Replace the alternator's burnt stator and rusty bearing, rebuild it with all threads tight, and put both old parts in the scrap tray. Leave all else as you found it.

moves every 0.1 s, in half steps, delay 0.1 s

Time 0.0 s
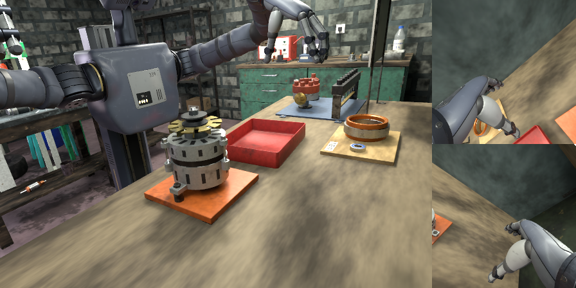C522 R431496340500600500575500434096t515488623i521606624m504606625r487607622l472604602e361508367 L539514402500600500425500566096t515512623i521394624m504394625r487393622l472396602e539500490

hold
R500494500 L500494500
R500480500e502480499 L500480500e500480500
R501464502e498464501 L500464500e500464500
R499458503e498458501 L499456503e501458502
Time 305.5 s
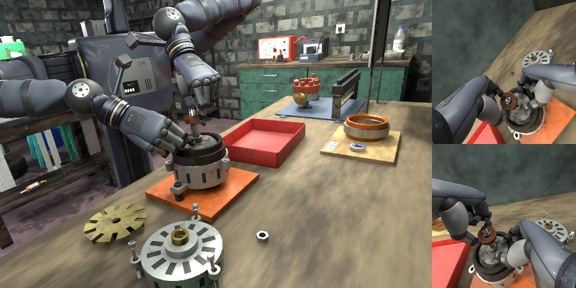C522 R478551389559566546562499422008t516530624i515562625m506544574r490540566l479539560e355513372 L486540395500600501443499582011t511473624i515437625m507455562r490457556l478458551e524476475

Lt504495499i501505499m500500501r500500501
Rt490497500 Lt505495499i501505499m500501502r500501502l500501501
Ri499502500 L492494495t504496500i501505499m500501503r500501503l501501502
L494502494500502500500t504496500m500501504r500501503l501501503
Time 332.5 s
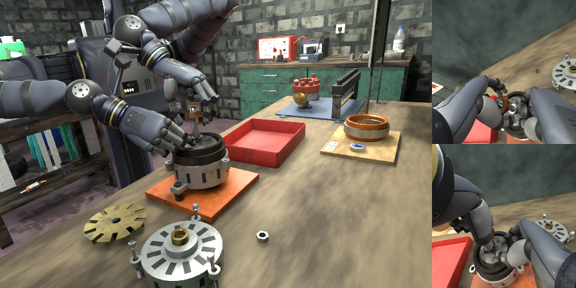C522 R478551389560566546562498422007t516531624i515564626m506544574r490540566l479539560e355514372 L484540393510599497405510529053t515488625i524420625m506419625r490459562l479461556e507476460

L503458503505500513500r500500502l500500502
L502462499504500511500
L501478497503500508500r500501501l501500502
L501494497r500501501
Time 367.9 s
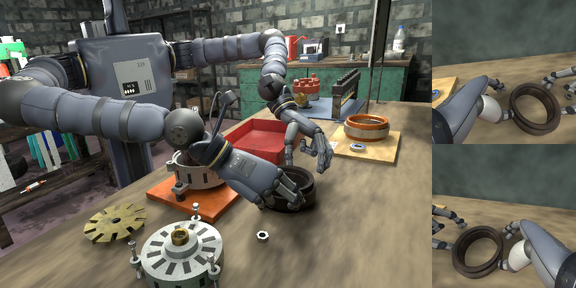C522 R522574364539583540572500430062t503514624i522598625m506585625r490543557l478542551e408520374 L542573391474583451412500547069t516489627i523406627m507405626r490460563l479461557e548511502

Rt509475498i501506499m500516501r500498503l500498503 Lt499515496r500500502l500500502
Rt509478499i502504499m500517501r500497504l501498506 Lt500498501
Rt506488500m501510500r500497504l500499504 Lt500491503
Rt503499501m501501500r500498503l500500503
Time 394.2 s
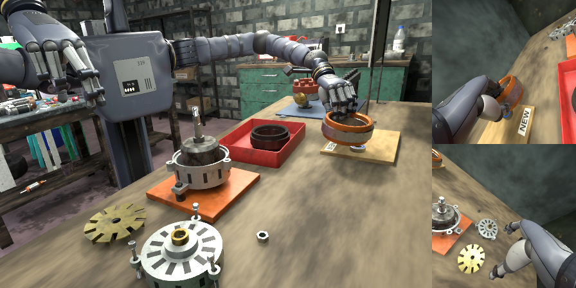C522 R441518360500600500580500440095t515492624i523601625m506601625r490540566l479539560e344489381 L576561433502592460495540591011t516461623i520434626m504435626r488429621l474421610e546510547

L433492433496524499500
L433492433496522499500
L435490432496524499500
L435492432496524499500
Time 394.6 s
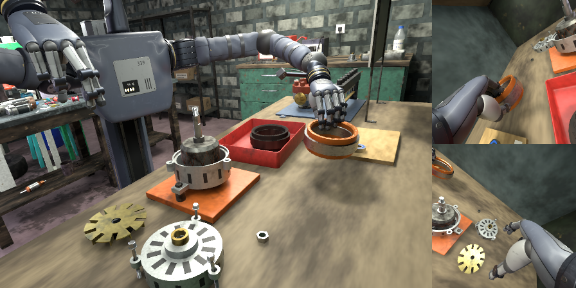C522 R441518360500600500580500440095t515492624i523601625m506601625r490540566l479539560e344489381 L562561418495592460512540591011t516461623i520435626m503435626r488429621l474420609e549510534

L434494430496522499500
L435494432496522499500
L435494432496524499500
L443500442496522499500
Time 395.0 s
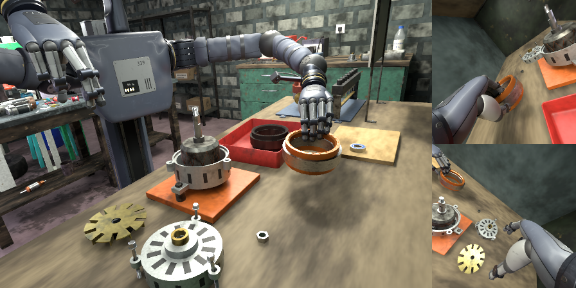C522 R441518360500600500580500440095t515492624i523601625m506601625r490540566l479539560e344489381 L548561402489592462528540587011t516461623i520435626m503435626r488429621l474420609e550512518

L454508455496518501500t501460476r500505500l499501500
L471514472496512501500
L484520485
L492524495t502460475r500507498
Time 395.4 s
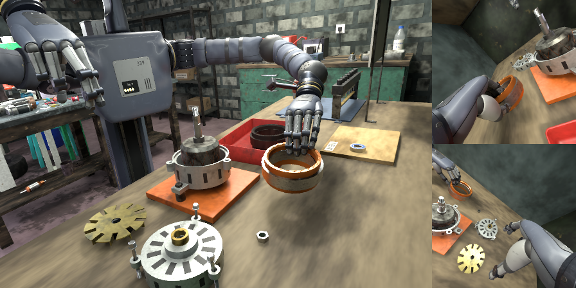C522 R441518359500600500580500440095t515492624i523601625m506601625r490540566l479539560e344489381 L537564391483592464540539583011t515461623i520435625m503435626r488429622l473421609e548516505

L496526499
L497526503494498502500
L499526503
L499526503
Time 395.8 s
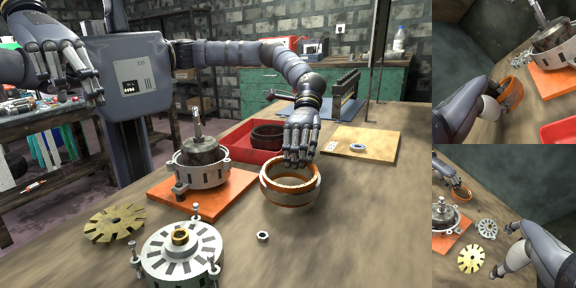C522 R441518359500600500580500440095t515492624i523601625m506601625r490540566l479539560e344489381 L537571390483592464539540583011t515462623i520435625m503436626r488430622l473421609e548520503

L499526503496500501500
L497520503
L499510503i500529486r500504500l499502500
hold
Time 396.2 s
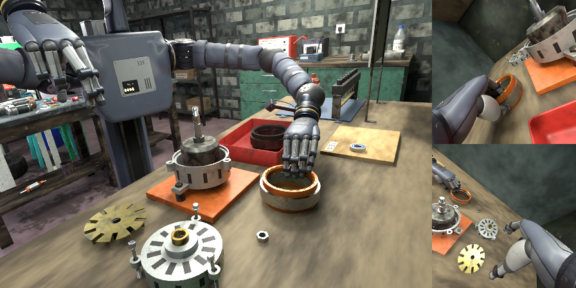C522 R441517360500600500580500440095t515492624i523601625m506601625r490540566l479539560e344489381 L536577390483591462539541582011t515463623i520437625m503437625r488431621l473420609e547524503

hold
L500506500503500501500t500477490i500515495m501508497r500502499l499501500
Lt500501500i499500500m500501500r500500499l500500501
L500506500503500501500t500501500i500499500m500499500r500499500l500499500
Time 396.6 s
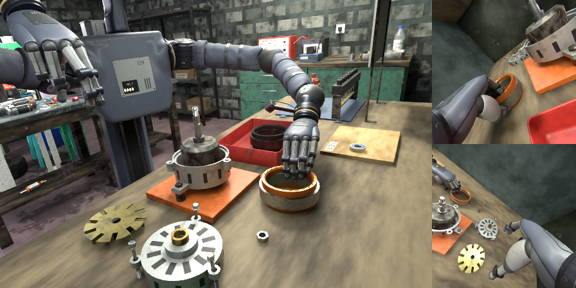C522 R441517360500600500580500440095t515492624i523601625m506601625r490540566l479539560e343489381 L536577390483591463540541582012t515463624i520437625m504437625r488430622l474419609e547525503

Lt500502500i500498500m500497500r500498500l500498500
Lt500503500i500497500m500496500r500496500l500497500
Lt500511500i500492500m500492500r500492500l499492500
Lt500515500i501488500m500491500r500490500l499493499
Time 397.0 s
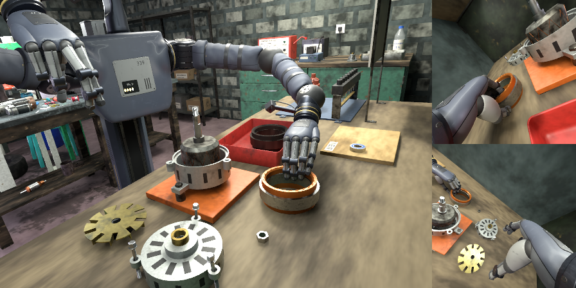C522 R441517360500600500580500440095t515492624i523601625m506601625r490540566l479539560e343490381 L536578390483591463539541582020t515467624i520433626m504433625r488426622l474415609e547524502

Lt500511500i501493500m500495500r500494500
Li501499500r499500500
Lr500504500l499498499
Lr500506500l499502500
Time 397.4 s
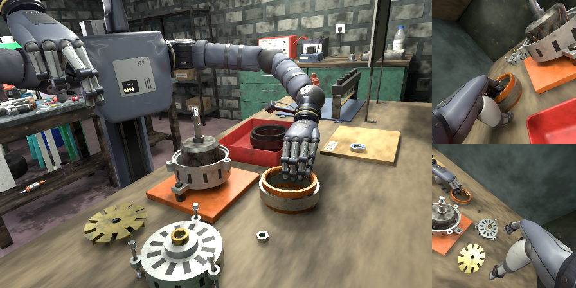C522 R441517360500600500580500440095t515492624i523601625m506601625r490540566l479539560e344490381 L536578390483591463539541583039t515480624i521425626m504426625r487419622l474413610e547525502

Lr500505500l499504500
Ll499502499
hold
Ll498499498
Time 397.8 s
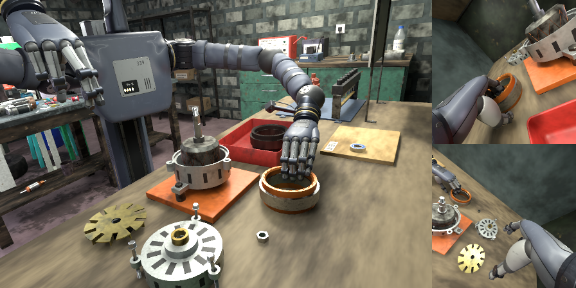C522 R441517360500600500580500440095t515492624i523601625m506601625r490540566l479539560e344489381 L536578390483591463540541582039t515480624i521426626m504426625r488425622l473416610e547525502

L501490502l498500498
L501472502
L500456500l500501500
L498448501l501502501
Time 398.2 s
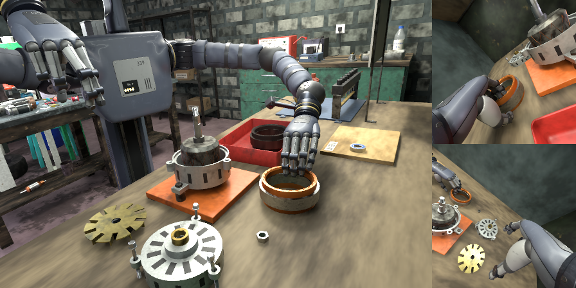C522 R441517360500600500580500440095t515492624i523601625m506601625r490540566l479539560e344489381 L536574390483591463539541583039t515480624i521426626m504426625r488425622l472416608e547523503

L500448500l501504501
L500454500l500506501
L500470500l500505500
L500488500
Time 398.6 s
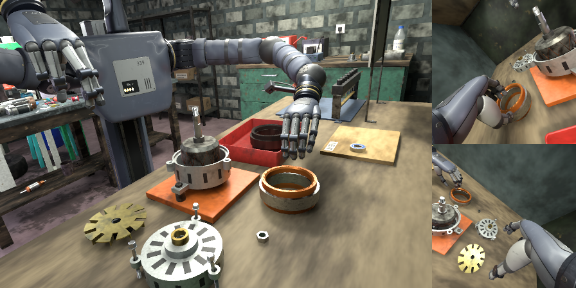C522 R441517360500600500580500440095t515492624i523601625m506601625r490540566l479539560e344489381 L536564390483591463539541583039t515480624i521426626m504426625r488425622l472421609e548516504

L500498500
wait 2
Lt500501501i500498500m501499500
Lt500508502i501491502m501494501r500506498l500502500
Lt500519502i501482502m501484502r501520487l502515497
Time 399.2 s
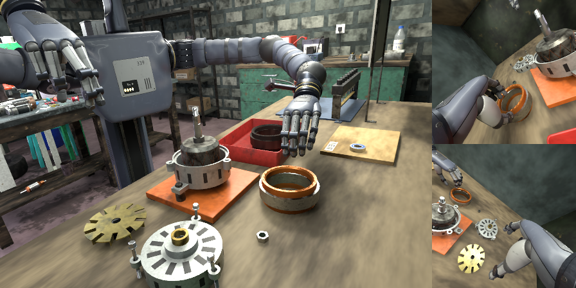C522 R441517360500600500580500440095t515492624i523601625m506601625r490540566l479539560e344489381 L536563390483591463539541583041t514481625i521424626m504425625r488425622l473423609e548516504

Lt501526499i502475499m501475501r502534464l505531484
Lt501523497i502479497m502475499r502527456l506535462
Lr502512465l504520458
Lr501501484l501506474
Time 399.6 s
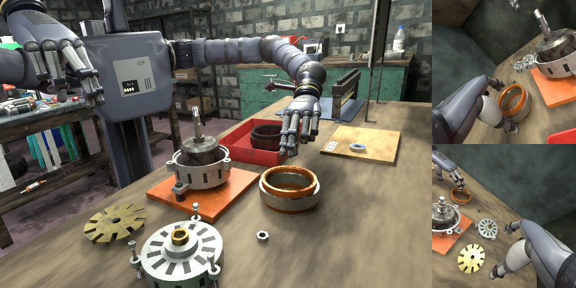C522 R441517360500600500580500440095t515492624i523601625m506601625r490540566l479539560e344489381 L536563390483591463539541583096t515509624i523397625m506397626r490461579l479461580e548516504

Lr500500495l500500491
Lr500499495l500499496
R513506502501500497500t500505500i500495500m500495500 L497488492496496506500t500492501i500504500m500505499l500499496
R539514501506502494500 L490470478488488515500t500491501i500504500
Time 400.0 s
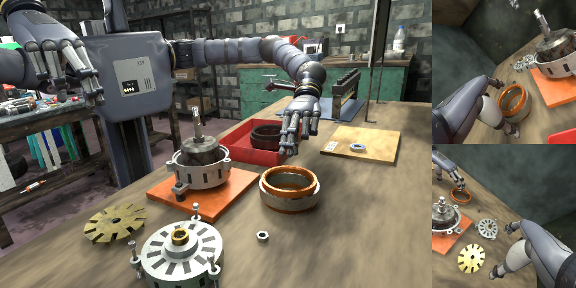C522 R441517360500600500580500440094t515492624i523601625m506601625r490540566l479539560e344489381 L536563390482591463539541583096t515512623i523397625m506394626r490460568l479461561e548516504

R554522502510502492500t500506501i500498500m500497500 L489464474487484517500i500503500m500505500
R556528501510502492500t501523501i500490501m500489500r500500498l500500498 L493470479490486514500t500497500m500506500
R552528503508502493500t501500500i500499500m500499500r499500500l500500499 L495474485491488512500i501497498
R549528501508502493500t500494499 L493476488491490512500i501494498m500501500
